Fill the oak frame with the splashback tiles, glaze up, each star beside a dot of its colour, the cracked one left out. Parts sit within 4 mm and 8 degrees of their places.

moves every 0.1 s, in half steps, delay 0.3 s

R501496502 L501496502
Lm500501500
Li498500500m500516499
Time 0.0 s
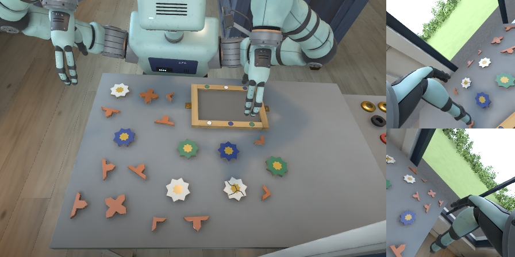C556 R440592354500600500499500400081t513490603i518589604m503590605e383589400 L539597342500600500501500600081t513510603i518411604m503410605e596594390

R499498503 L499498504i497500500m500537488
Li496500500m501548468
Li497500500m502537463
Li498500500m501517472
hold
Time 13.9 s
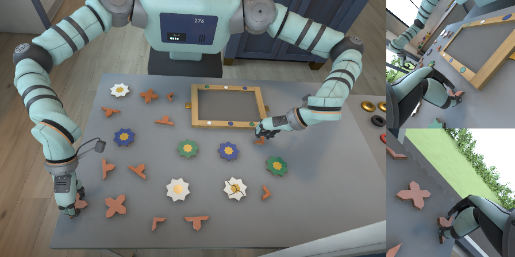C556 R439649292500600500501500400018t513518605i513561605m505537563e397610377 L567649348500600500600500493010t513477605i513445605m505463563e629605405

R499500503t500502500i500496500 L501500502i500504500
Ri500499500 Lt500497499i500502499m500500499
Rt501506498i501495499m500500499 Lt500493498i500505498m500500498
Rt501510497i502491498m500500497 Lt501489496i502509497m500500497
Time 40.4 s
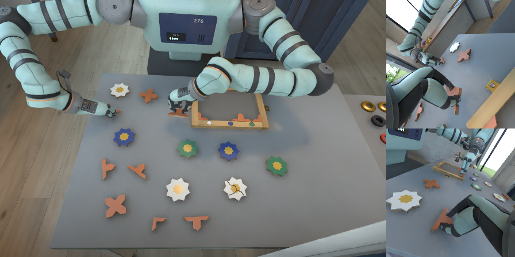C556 R440652366509591540598499480007t513526604i513554605m506538553e372604410 L502641365500600500600500492008t512475604i513447605m506462552e594605370

L581514511501492497500
L557516509
L535514505500498500500
L516510503
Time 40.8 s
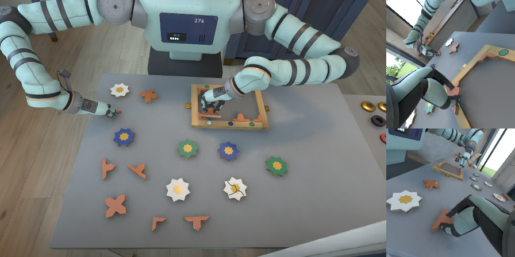C556 R440651366509591540598499480007t513526604i513554605m506538553e372604411 L526643367500600500600500500008t512475604i513447605m506462552e616602386

L505504503
hold
Lt502490498
hold
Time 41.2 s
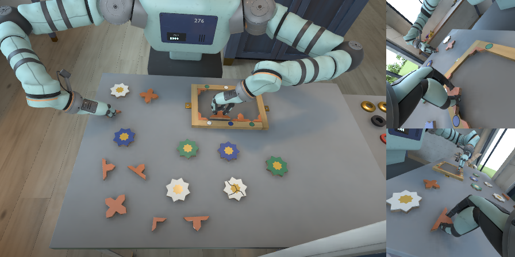C556 R440652366509591540598499480007t513526604i513554605m506538553e372604410 L533646368500600500600500502008t512475604i513447605m506462552e623602394

hold
hold
hold
hold
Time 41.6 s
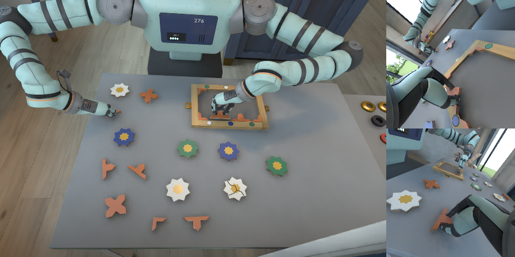C556 R440651366509591540598499480007t513526604i513554605m506538553e373604410 L533646368500600500600500502008t513475604i513447605m506462552e623602394

hold
L501502502500502500500
L501508502500506500500
Rt500508498i502491497 L500512500
L500512500
L500506500
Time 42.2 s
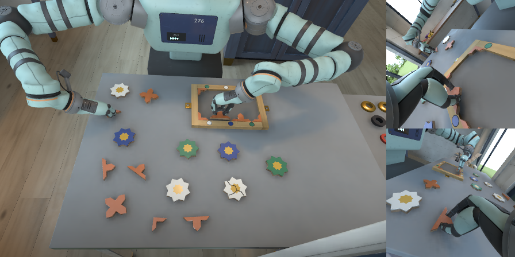C556 R440651366509591540598499480007t513526604i513554605m506538553e373604410 L532647368500600500600500501008t513475604i513447605m506462552e623603394

L502502499t501492498i501507498
L502500499t500497499i500502499
L502498499t500501500i500499500
Lt500502500i500499500
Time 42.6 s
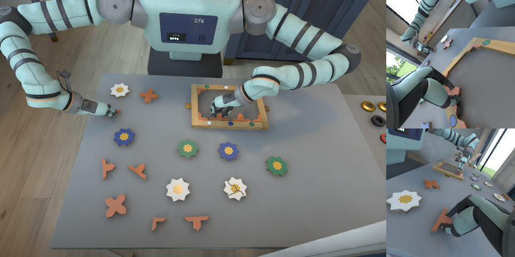C556 R440652366509591540598500480007t513526604i514553605m506538553e372604410 L532649367500600500600500499008t513475604i513447605m506462552e622605394

Lt500502500i500499500
L499496504t500503500i500498500
L500496506t500503500i500497500
Li500498500m500500502
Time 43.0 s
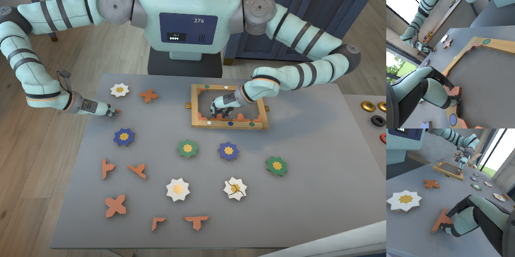C556 R440652366509591540598500480007t512526604i514553605m506538553e373604410 L532650367500600500600500499011t513477604i513445605m506462552e622605394

Lt500502500i500498500m500501505
Lm500502506
Lm500501506
R501496502 L501496502i500499500m499500505
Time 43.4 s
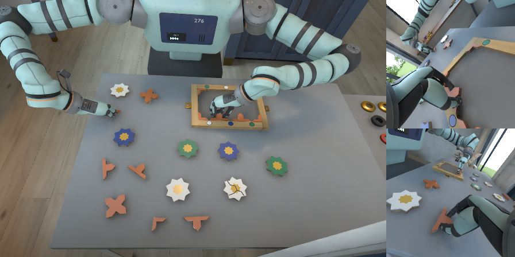C556 R440651366509591540598500480007t512526604i514553605m506538553e372604410 L532649368500600500600500499014t513479604i513443605m506463554e623604394

R501484502 L501488504
R503472503 L501478502t500498500i500502500m500499503
R508460506 L497468497502496499500i500502500m500500501
R518454509500498500500 L491464486502492499500t500494499i500506499m500500499
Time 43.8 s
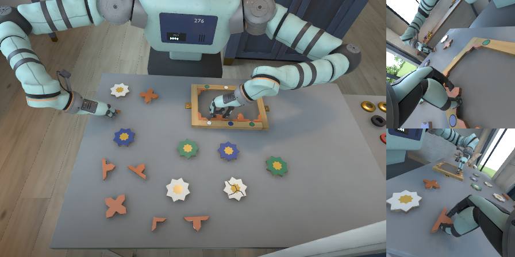C556 R440650366509591540598500480007t512526604i514553605m506538553e372603410 L532648368500600500600500499015t513480604i513441605m505464561e623604394

R545462515500496500500t501510497 L481470460504480501500t499500500i499500500m500500501
R573476525500496500500 L470480432509466501500t500497500i500503500m500499500
R598488529500494500500 L458490409514452504500t500500501i500500501m500500501
R614496535500492500500 L451496394514444504500t500498500i500502500
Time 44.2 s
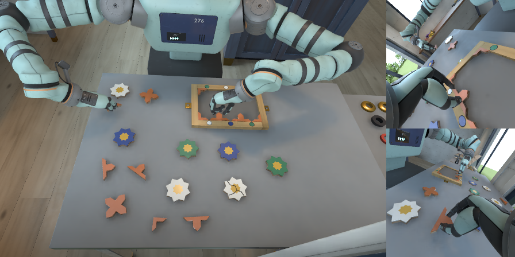C556 R445642368508591540598500482007t512526604i514553605m506538553e373601409 L530642363500600502600500507010t513477604i513445605m505464561e620601391

R622498538500492500500 L447498389513442506500t500501500i500499500
R625496542499494498500 L447498389511440509500
R625496542499494498500 L448498391509440510500
R625496542499492498500 L450498390509440510500
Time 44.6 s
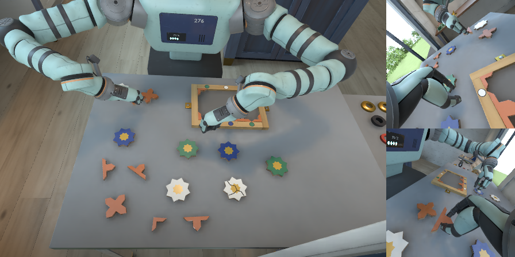C556 R469641374504591541599501487007t512526604i514554605m506538553e381608394 L519641341495599513590499544009t513476604i513445605m505464562e608601379

R625496542499492498500 L449498388508438512500
R624496540499492498500 L447498389507438515500
R622498540499492498500e619522440 L448498391505440515500
R618500540501494497500 L450500396502442514500
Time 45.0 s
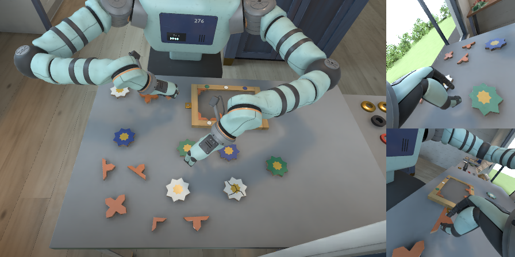C556 R496641382502591541600501493007t512526604i514554605m506538553e401614376 L507641317481597517561498579011t513477604i513444605m505464562e592601369

R607504537499496498500 L456506409500448513500
R590510532499496498500t502509498 L462514422499456511500
R569514524499496496500 L471522442499466509500
R547516516 L479524461497476505500
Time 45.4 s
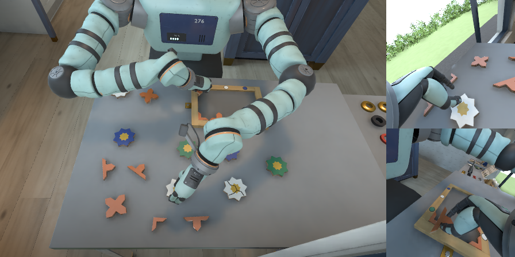C556 R521642390499591541600501499007t512526604i514554605m506538553e426616364 L496642294465593511524498597011t513477604i513444605m505464562e572602363

R528514510499500498500 L488520476497484503500
R513510506 L495514491
R505504503 L498506501
hold
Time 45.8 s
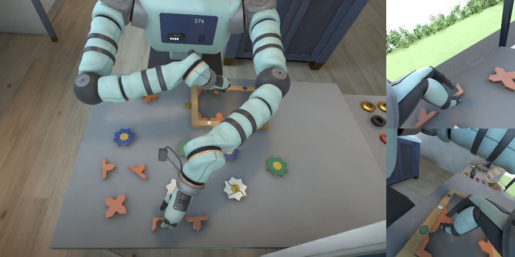C556 R531645393499591541600500501007t513526604i514554605m506538553e437618363 L491646284460592504507498600011t513477604i513444605m505464562e560604363

hold
hold
hold
R499498503
hold
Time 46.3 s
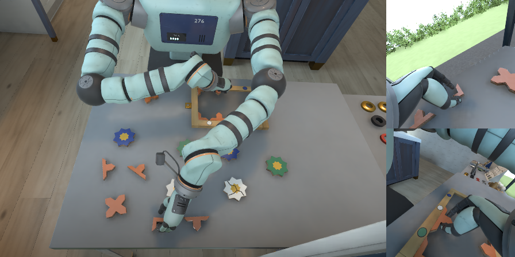C556 R532646393500591541600500501007t513526604i514554605m506538553e438620363 L491648283459591503505499600011t513477604i513444605m505464562e558605363

R499498503
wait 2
R499502503 L502502506
R498508501500502500500 L502508506498498501500t500498500i500502500
R499510503 L501510504t500495500i500504500
R499510503 L501508504
R499508504 L501506504t500496500i500504500
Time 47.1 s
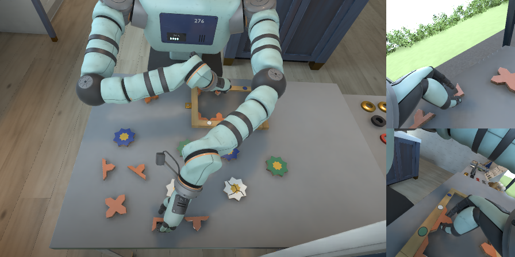C556 R532647393500591541600500501007t513526604i514554605m506538553e438621364 L491649283459591502504499600011t513477604i513444605m505464562e559606363

Rt501507498i500494499 L499502504t500496500i500504500
R500500506t500502499i500498499 Lt500498499i500502499
Rt500499500i500501500 Lt500494498i501506498m500500498
Rt500498500 L501496504t500501500i499500500m500499500
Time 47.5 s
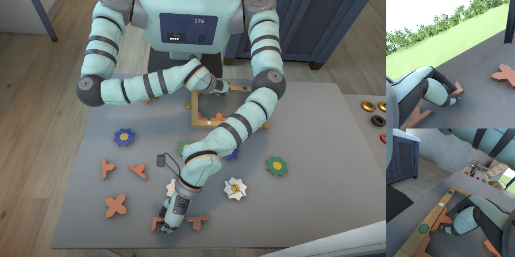C556 R532649394500591541600500500007t513526604i514554605m506538553e437622364 L491651283459591502504500600004t513472604i513448605m505464562e559607363

R501496502t500498500i500502500 Lt500497500i500503500
R500496500t500497500i500502500 Lt500493498i501507498m500500498
R499496498 Lt501490497i502510497
Rt500497500m500499503
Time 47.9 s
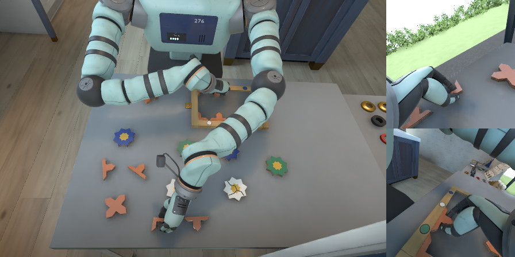C556 R532650394500591541600500500010t513524604i513555605m506538553e438622364 L491652283459591502504500600002t513471604i513450605m505463562e559607363

Rt500497500i500501500m500500505 Lm500500497
Rm500500505 Li501509497
Ri500501500m500500505 Lt501491497m500500497
R501496502m500500504 Lm500500497
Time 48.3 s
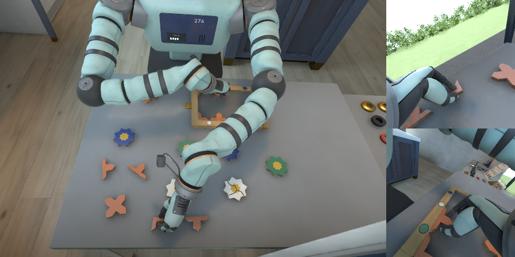C556 R532649393500591541600500500013t513521604i513557605m506537554e437622364 L491652283459591502504500600000t513469604i514452605m505463560e559607363

R501488502m500499504 L501484504
R501478502t500498500i500503500 L502470506
R495468497498502501500 L506460511500504500500m500500498
R487462487494504500500 L511454522502508499500
